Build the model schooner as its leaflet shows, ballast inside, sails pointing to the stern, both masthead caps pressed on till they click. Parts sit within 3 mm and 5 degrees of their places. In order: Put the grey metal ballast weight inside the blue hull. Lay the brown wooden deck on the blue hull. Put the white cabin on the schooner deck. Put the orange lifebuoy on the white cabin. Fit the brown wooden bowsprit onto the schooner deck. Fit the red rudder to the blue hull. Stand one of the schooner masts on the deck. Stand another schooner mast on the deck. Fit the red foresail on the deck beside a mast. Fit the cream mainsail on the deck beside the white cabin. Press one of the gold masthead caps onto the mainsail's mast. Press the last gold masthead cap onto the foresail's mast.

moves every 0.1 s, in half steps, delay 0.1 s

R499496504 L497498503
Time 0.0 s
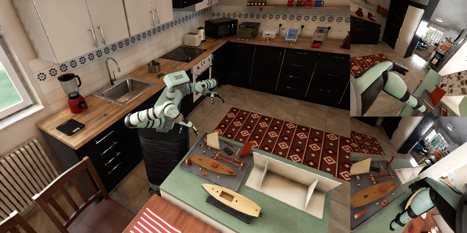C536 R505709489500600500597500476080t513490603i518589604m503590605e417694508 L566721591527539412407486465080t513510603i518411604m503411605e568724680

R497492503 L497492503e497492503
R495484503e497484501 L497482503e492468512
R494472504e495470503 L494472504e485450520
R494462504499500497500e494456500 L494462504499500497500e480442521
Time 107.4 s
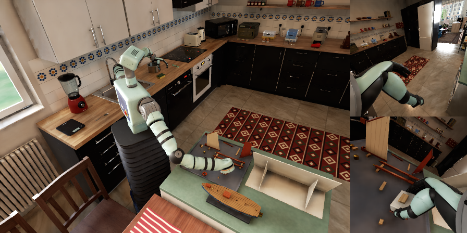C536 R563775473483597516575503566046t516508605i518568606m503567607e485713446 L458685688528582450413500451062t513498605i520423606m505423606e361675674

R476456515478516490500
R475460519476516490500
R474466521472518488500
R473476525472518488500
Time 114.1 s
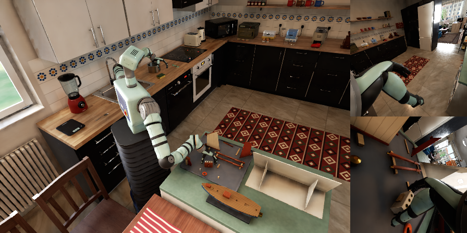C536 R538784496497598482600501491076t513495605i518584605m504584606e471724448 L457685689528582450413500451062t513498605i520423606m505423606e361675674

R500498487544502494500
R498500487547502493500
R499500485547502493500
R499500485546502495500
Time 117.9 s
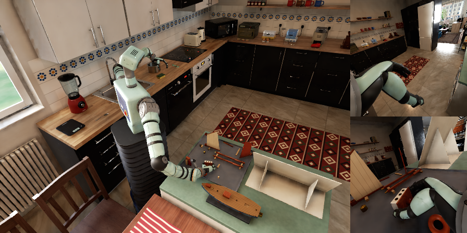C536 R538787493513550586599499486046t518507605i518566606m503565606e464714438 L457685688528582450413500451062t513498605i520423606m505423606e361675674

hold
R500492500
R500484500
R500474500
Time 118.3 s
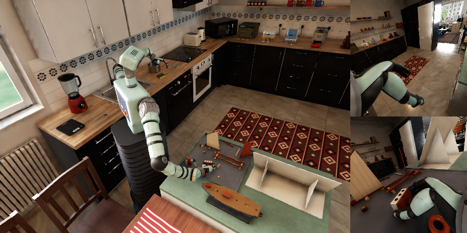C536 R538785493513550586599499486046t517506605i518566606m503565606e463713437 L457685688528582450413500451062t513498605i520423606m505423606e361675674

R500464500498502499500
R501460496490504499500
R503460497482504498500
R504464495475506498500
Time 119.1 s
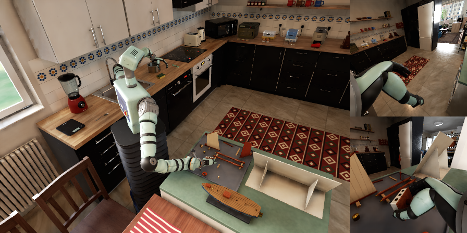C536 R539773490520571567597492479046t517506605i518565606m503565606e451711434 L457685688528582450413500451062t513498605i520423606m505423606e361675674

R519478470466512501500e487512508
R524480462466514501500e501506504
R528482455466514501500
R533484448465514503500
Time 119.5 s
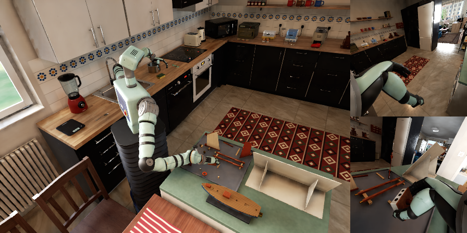C536 R545768480526587541595485472046t517506605i518565606m503565606e448713436 L457685688528582450413500451062t513498605i520423606m505423606e361675674

R538482439465514505500
R542478432466514506500
R546476427468516508500
R548474421468516512500
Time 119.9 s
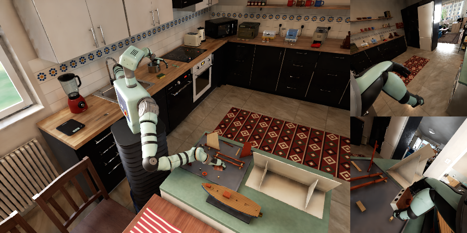C536 R553764465524596515592482466046t517506605i518565606m503565606e456710435 L457685688528582450413500451062t513498605i520423606m505423606e361675674

R549472417470514515500e561458487
R548472415471514518500e565452490
R547472412470514519500e565454497
R544474407472512520500
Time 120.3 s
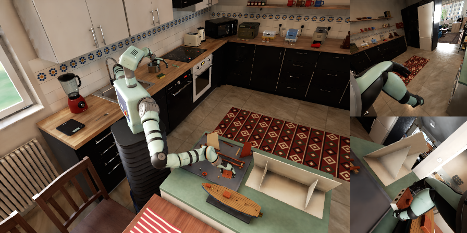C536 R563759445512599491590486460046t517506605i518565606m503565606e469701433 L458684688528582450413500451062t513498605i520423606m505423606e361675674

R542478407476510521500
R543480405478510522500
R541484404478510522500
R537490409480508521500
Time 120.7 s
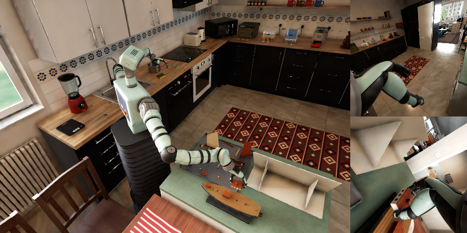C536 R571756426496597476589492455046t517506605i518565606m503565606e479696434 L458685688528582450413500451062t513498605i520423606m505423606e361675674

R535498415483504520500
R531508428484504516500
R523516444488502511500
R511526468494500506500
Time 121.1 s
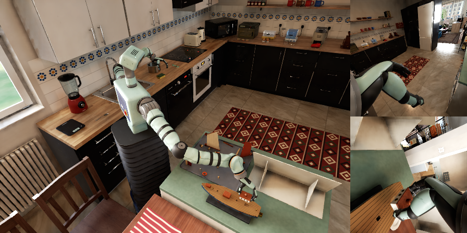C536 R578757409482592466588500452046t517506605i518565606m503565606e493697442 L458685688528582450413500451062t513498605i520423606m505423606e361675674

R504530489
R501524498498500499500
R498512499
R498504499
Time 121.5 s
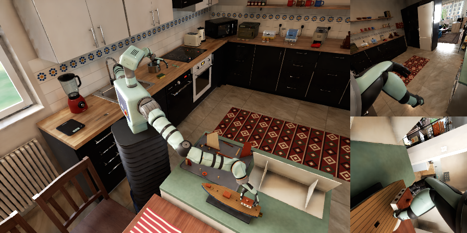C536 R579763406479591464588501452046t517506605i518565606m503565606e498700448 L458685688528582450413500451062t513498605i520423606m505423606e361675674

hold
hold
hold
R496498499506500489500
R497498497511502480500
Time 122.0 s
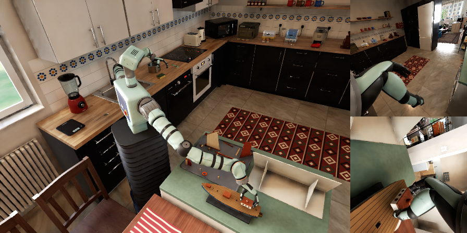C536 R579764406481591464588500452046t517506605i518565606m503565606e497701447 L458685688528582450413500451062t513498605i520423606m505423606e361675674

R494500494513502475500
R493502496512500470500
R494502498509500480500
R496502501
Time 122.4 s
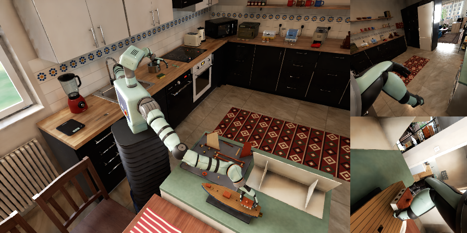C536 R579765405498596473586488451046t517506605i518565606m503565606e490701443 L458685688528582450413500451062t513498605i520423606m505423606e361675674

R496502501
R494500500
R492498499499500502500
R492496499499500504500
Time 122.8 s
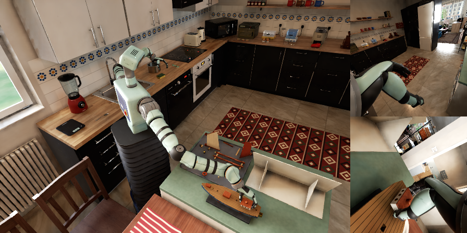C536 R578765405499596473586487451046t517506605i518565606m503565606e489701442 L458685688528582450413500451062t513498605i520423606m505423606e361675674

R496496501496500511500
R499498502491500520500
R503500503490500524500
R505502504490500524500
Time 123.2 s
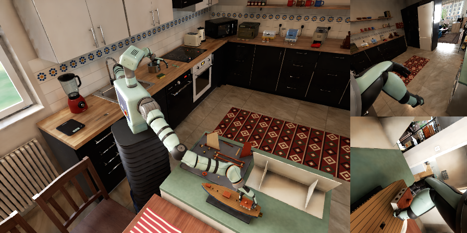C536 R578766405491595470587493451046t518507605i518566606m503565606e492701444 L458685688528582450413500451062t513498605i520423606m505423606e361675674

R503502503493500515500
R502500501
R500500500499500502500
R500500500
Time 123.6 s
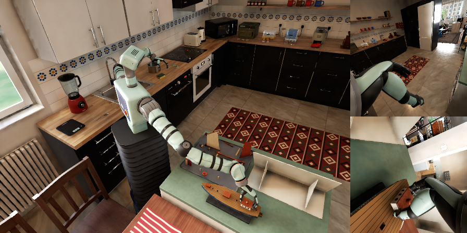C536 R579767406481592466587500451046t517507605i518566606m503565606e499702450 L458685689528582450413500451062t513498605i520423606m505423606e361675674

hold
hold
hold
hold
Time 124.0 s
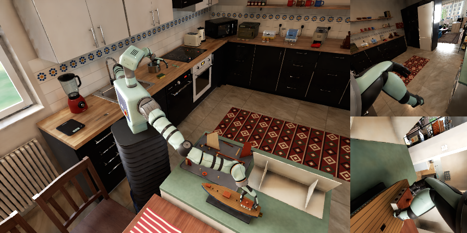C536 R579767406481592466587500451046t517507605i518566606m503565606e499702450 L458685688528582450413500451062t513498605i520423606m505423606e361675674

R496496501t499517499i500489499m500491498
R493496502t500506500i500496500m500497500
R495496503t500499500i500501500m500501500
hold
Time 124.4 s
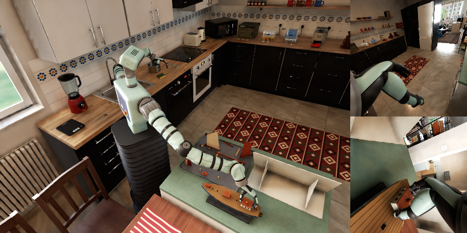C536 R579767406481592466587500451049t517506605i518568606m503567606e498702449 L458685688528582450413500451062t513498605i520423606m505423606e361675674

Rt500498500i500501500m500501500
Rt500498500i500501500m500502500
R499492504t499494500i500506499m500506499
R501486504t498491500i500513499m500514499
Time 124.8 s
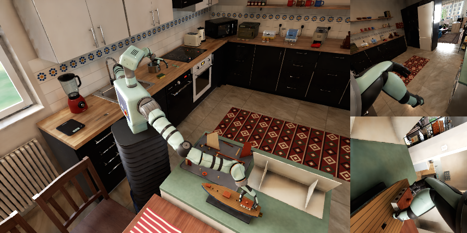C536 R578766407481592466587500451055t517503605i518571606m503570606e498702449 L458685688528582450413500451062t513498605i520423606m505423606e361675674

R502476507t497494500i500511499m501511499
R502470511t497499499i500505499m501505499
R495468526503498499500t498503500i500499500
R482470540505496497500t498502500m500499500
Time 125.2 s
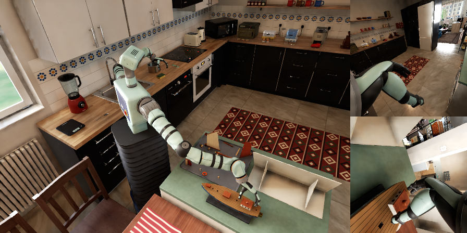C536 R579761410481592466588500452069t514498605i518580605m504580605e496700446 L458685688528582450413500451062t513498605i520423606m505423606e361675674

R467482554508494496500t499501500
R455494565511492498500e449478457
R444504572513490498500
R438510578514490496500
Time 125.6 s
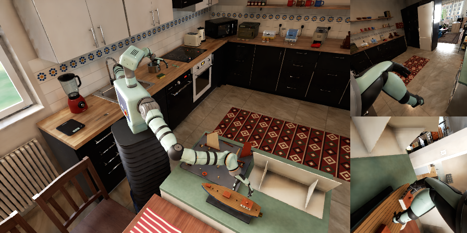C536 R572760422485594470590501457067t513499605i518579605m503579605e488697439 L458685688528582450413500451062t513498605i520423606m505423606e361675674

R437512580514490496500
R438514578516488497500
R438516578516488497500
R435518579516490497500
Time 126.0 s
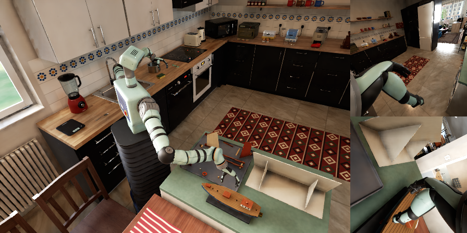C536 R557763441491598480594501466067t513499605i518579605m503579605e473695432 L458685688528582450413500451062t513498605i520423606m505423606e361675674

R435518579514490496500
R438518578514488496500
R439518579516488497500
R439518579516490497500
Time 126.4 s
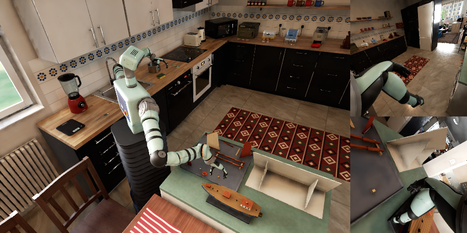C536 R543768459496599489597501474067t513499605i518579605m503579605e463700431 L457685688528582450413500451062t513498605i520423606m505423606e361675674

R442520571514490496500e463526504
R448520565512490496500e466524506
R456522555510492497500
R466524543509494499500
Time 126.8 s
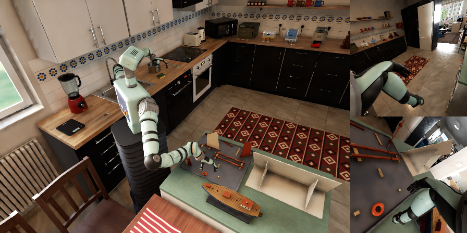C536 R532773474500600497598500481067t513499605i518579605m503579605e456706432 L457685688528582450413500451062t513498605i520423606m505423606e361675674

R480526527
R492528512503498499500
R497522503
R500514500
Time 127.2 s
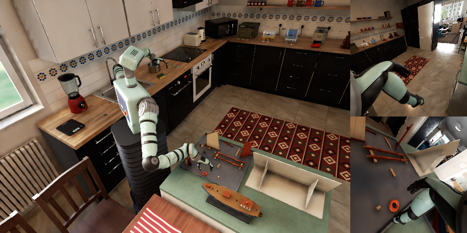C536 R529778478501600500598499482067t513499605i518579605m503579605e453711435 L457685688528582450413500451062t513498605i520423606m505423606e361675674

R501506498
hold
hold
Rt500505500i500495500m500494500
Rt500510500i500489500m500489500
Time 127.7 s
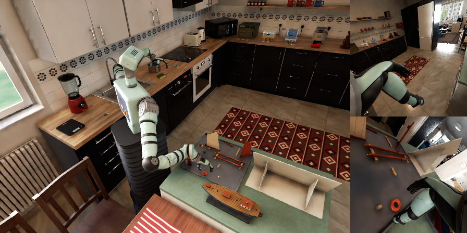C536 R529779478500600500598500482067t513499605i518579605m503579605e453711435 L457685688528582450413500451062t513498605i520423606m505423606e361675674

Rt500511500i500489500m500489500
Rt500503500i500499500m500499500
Rt500513498i499493499m500496499
Rt500502500i500497500m500497500
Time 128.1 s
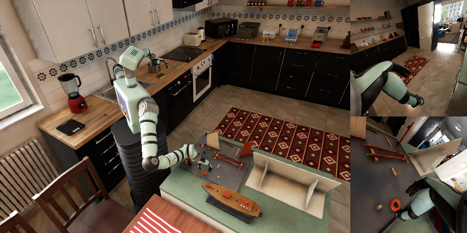C536 R529779478500600500598500482048t513509605i518570606m503570605e453711435 L457685688528582450413500451062t513498605i520423606m505423606e361675674

Rt500503500i500497500m500498500
Rt500497500i500501500m500499500
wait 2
R500504500
R501514498
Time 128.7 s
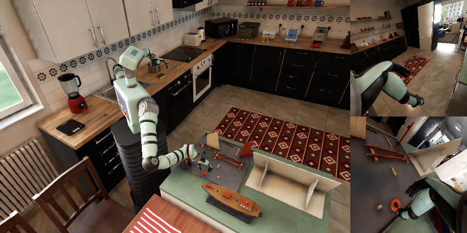C536 R529779478500600500598500482042t513512604i518567605m504567605e453712435 L457685688528582450413500451062t513498605i520423606m505423606e361675674

R501524498499500502500
R501532498
R500532500
R500526500
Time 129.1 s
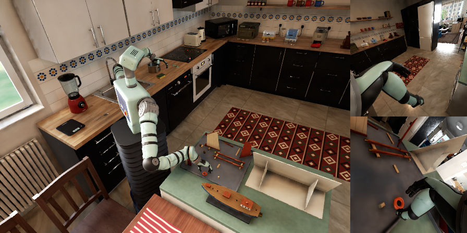C536 R529786477499600500598500482042t513512604i518567605m504567605e453715437 L457685688528582450413500451062t513498605i520423606m505423606e361675674

R500518500
R501510498
hold
hold
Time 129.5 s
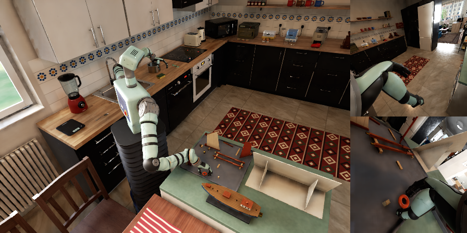C536 R529790477500600500598500482042t513512604i518567605m504567605e453717438 L457685688528582450413500451062t513498605i520423606m505423606e361675674

Rt500506500m500496500
Rt501508501i501496501m500496501
Rt501508501i501497501m500496501
Rm500496500
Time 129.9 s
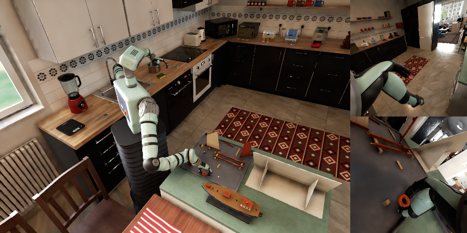C536 R529789477500600500598500482033t514518605i518565606m504563606e453717438 L457685688528582450413500451062t513498605i520423606m505423606e361675674

Rt500502500m500495500
hold
hold
Rt500501499m500497499
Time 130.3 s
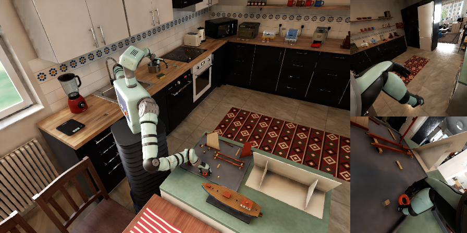C536 R529789477500600500598500482029t514520605i518565606m504559606e453717438 L457685688528582450413500451062t513498605i520423606m505423606e361675674

Rm500496499
Rm500496498
Rt499503499
Rt499504499
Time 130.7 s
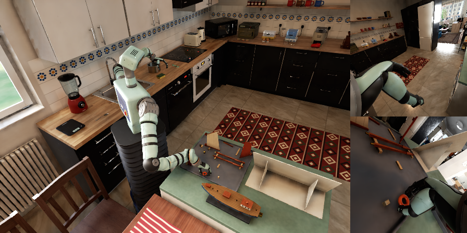C536 R529789477500600500598500482029t514519604i518565606m503557605e453717438 L457685688528582450413500451062t513498605i520423606m505423606e361675674

Rm500498500
Rt500501500i500499500m500499500
Rt501497500i500501500m500501500
Rt501496501i500502500m500503500
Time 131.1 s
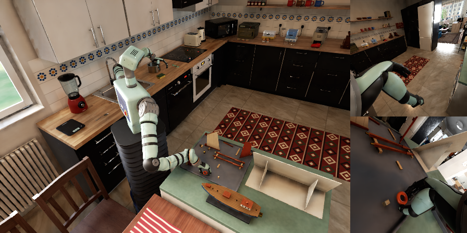C536 R529789477500600500598500482026t513521604i518565606m503556604e453717438 L457685688528582450413500451062t513498605i520423606m505423606e361675674

Rt500496500i500503500m500504500
Rt500496500i500504500m500504500
Rt500496500i500505500m500504500
Ri500505500
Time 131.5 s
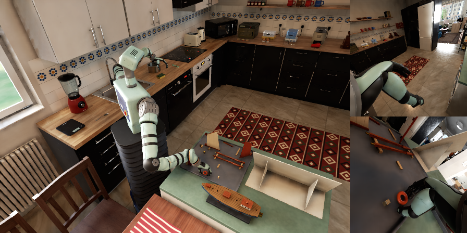C536 R529789477500600500598500482036t514516604i518568606m503561604e453717438 L457685688528582450413500451062t513498605i520423606m505423606e361675674

hold
R500500500499500496500i500503500
R500500500500500494500
R500500500499500496500
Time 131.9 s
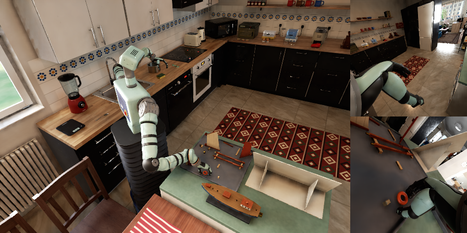C536 R529789477502600500598498482040t514514604i518572606m503562604e451717439 L457685688528582450413500451062t513498605i520423606m505423606e361675674

Ri500498500
Ri500496500
hold
Rt500498500i499495499m500496500
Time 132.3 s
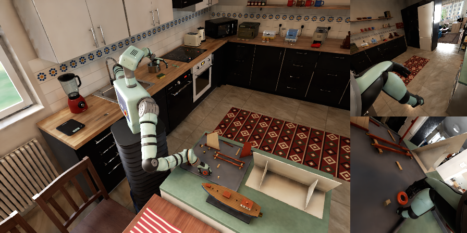C536 R529789477503600499598497482038t514514604i518569606m503562604e451717439 L457685689528582450413500451062t513498605i520423606m505423606e361675674

Rt501503500i499489499m500496500
Rt501509501m500496501
Ri500494500
Rt501508500
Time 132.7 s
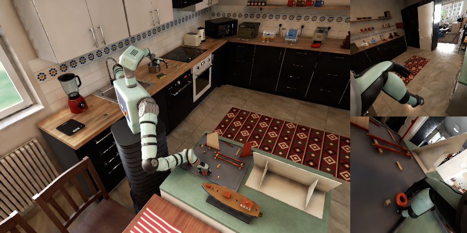C536 R529789478503600499598497483028t514517605i517558605m503558605e451717439 L457685689528582450413500451062t513498605i520423606m505423606e361675674

hold
hold
hold
hold
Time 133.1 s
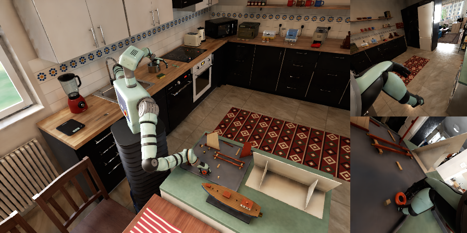C536 R529789478503600499598497483025t514520605i518558605m503557605e451717439 L457685689528582450413500451062t513498605i520423606m505423606e361675674

hold
R503498499500500500500t498495499i500504500m500505500
R503496499501500503500t498489499i500509500m500510500
R504494506t498490500
R504494512t500495500
R502498511
